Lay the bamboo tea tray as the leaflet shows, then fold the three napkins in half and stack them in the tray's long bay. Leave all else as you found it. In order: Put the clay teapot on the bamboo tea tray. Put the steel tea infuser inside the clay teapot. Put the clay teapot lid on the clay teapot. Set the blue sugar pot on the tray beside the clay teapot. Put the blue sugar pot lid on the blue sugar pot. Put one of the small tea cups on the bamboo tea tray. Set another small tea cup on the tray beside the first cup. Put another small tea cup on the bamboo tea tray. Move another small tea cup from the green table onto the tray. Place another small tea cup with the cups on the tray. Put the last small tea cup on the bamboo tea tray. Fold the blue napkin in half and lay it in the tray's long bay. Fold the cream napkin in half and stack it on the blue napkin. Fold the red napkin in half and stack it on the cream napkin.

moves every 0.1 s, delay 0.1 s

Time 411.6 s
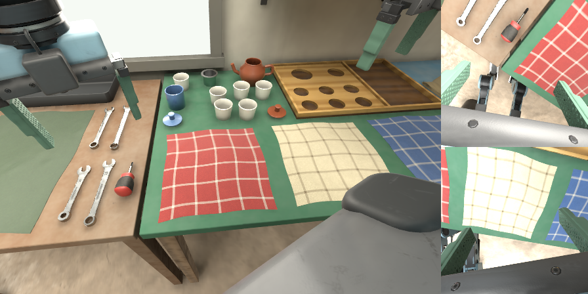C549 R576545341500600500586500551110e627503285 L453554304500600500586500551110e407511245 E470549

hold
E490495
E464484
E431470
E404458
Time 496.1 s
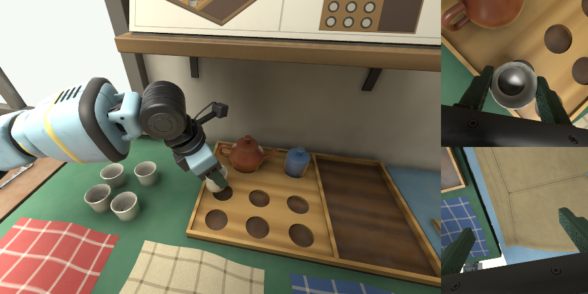C540 R631549262501600500598499481110e632507186 L504592330538591518543500410054e409552304 E512540

L549499489500498500500e544496512
L548499489500498500500e545497509
L549500488500498499500e548497507
L548501488500498499500
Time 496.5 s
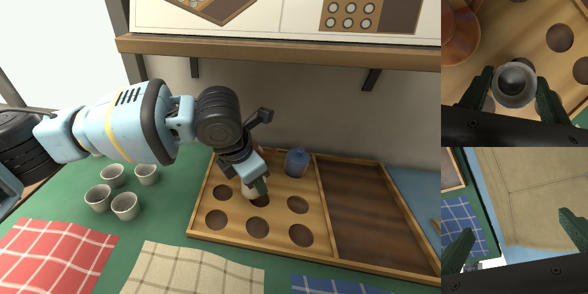C540 R631549262500600500598499481110e632507186 L525592325537591519546500411054e429550308 E512540

L546501489
L542501490500499500500
L534505492
L525507494
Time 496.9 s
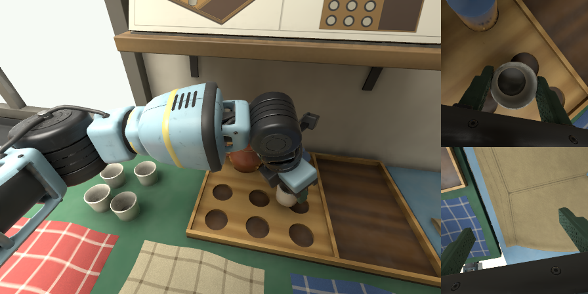C540 R631548262500600500598499481110e632507186 L541592321537591520547500412054e443550308 E512540

L514507498
L507505499
hold
hold
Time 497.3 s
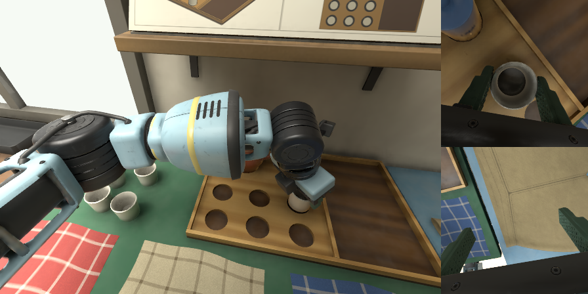C540 R631548262500600500598500481110e632507186 L547595320537591520547500412054e451552307 E512540

L500500500
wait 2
L500501501
L500502501
L500503501
L500504501
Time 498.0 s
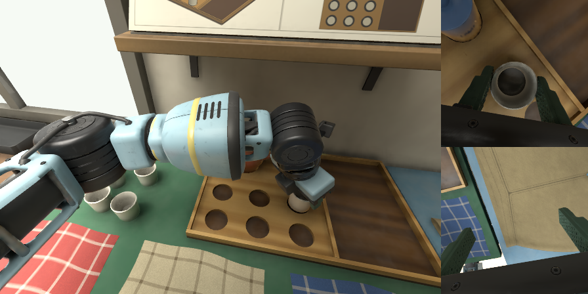C540 R631548262500600500598500481110e632507186 L547596320537591520547500412054e451552307 E512540

L500505501
L500506501
L500505501
L500503500
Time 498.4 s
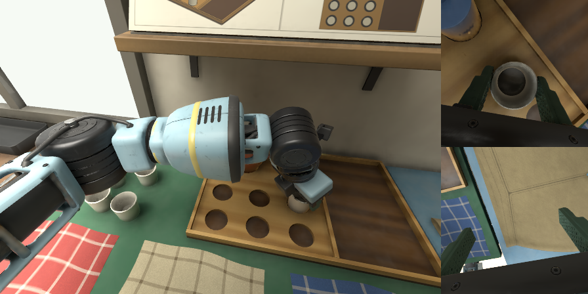C540 R631548262500600500598500481110e632507186 L547598321537591520547500412054e451553307 E512540

hold
hold
hold
L500500500500499500517
hold
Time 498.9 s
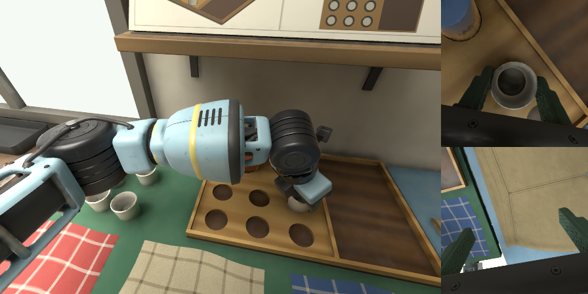C540 R631548262500600500598500481110e632507186 L547598321537591520547500412054e451554307 E512540

hold
hold
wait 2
L500496500
L499491500
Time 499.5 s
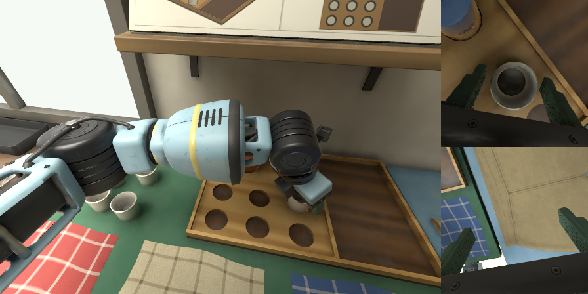C540 R631548262500600500598500481110e632507186 L547598321537591520548500412071e451554307 E512540

L496484501e496489501
L491480502e492486502
L479483505e480491503
L466490507e467496504
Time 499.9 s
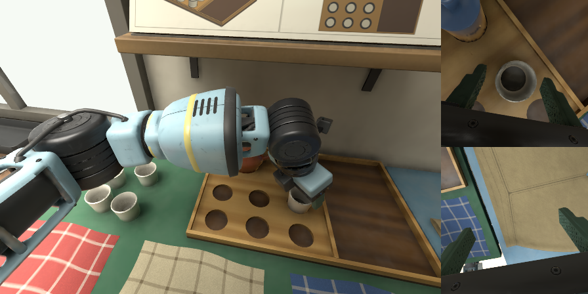C540 R631549262500600500598500481110e632507186 L545593321537591520548500412071e449550307 E512540

L455495511e456498503
L449499511500499500500
L447500512500498500500
L447501512
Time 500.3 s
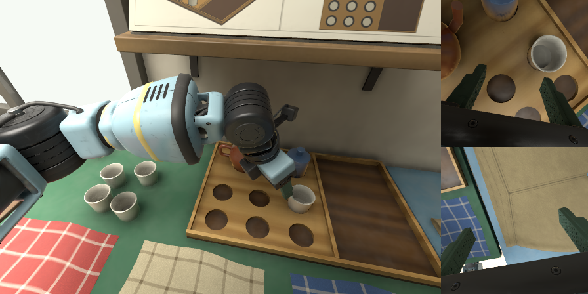C540 R631549262500600500598500481110e632507186 L525589325537590521549500413071e426550308 E512540

L447501513500498500500
L447501513e452499487
L447500512500498501500e453498484
L447500512e456498482
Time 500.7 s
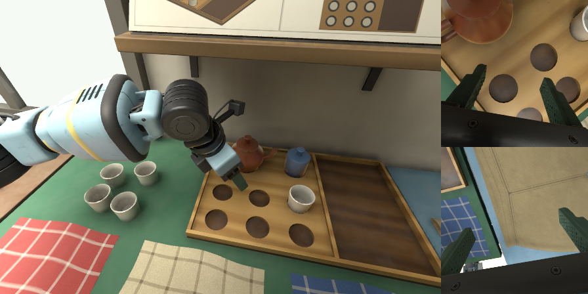C540 R631549262500600500598500481110e632507186 L502590331537590522551500414071e405550302 E512540

L448501512499498500500e459501480
L447501513500498500503e459500477
L447500513500498500500e461500475
L448500513e464498474
